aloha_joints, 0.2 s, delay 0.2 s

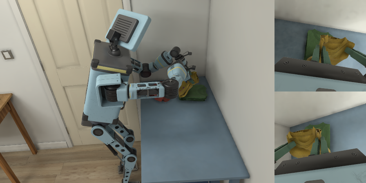R joints 107 9 -92 83 -126 71 -93, 611 41 177, 57 13 -81, -5 -98 -19, 6. L joints 63 13 -17 93 35 -94 12, 629 162 176, 48 -34 -81, -30 -93 21, 8. Torso joints 453. Base. Camera 162 -1386 1157, 2 82 -57, 99 -10 -11
[1.108, 0.233, -0.305, 1.631, 0.612, -1.640, 0.203, 0.07, 1.868, 0.152, -1.612, 1.444, -2.203, 1.236, -1.624, 0.06, 0.453, 0.000, 0.000, 0.000]

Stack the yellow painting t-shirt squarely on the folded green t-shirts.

[1.128, 0.222, -0.311, 1.574, 0.608, -1.611, 0.185, 0.06, 1.861, 0.147, -1.612, 1.397, -2.196, 1.207, -1.656, 0.06, 0.453, 0.000, 0.000, 0.000]
